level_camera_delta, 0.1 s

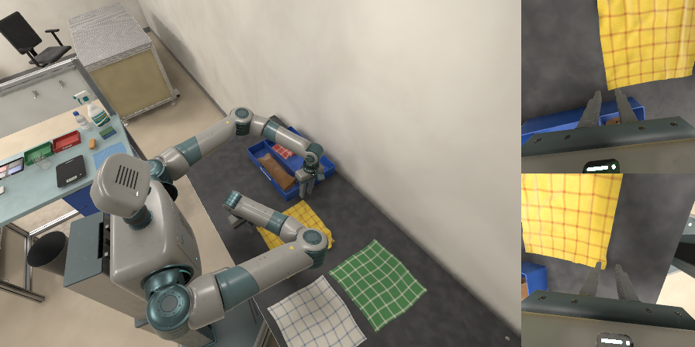R -179 1092 586, 15 98 9, -85 17 -50, 33. L 72 1090 753, -14 99 -8, -85 -16 -50, 33. Base. Camera 1150, -10 77 63, 99 13 0

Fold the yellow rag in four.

R524485469497500505502 L496486493502500496502 B500500500
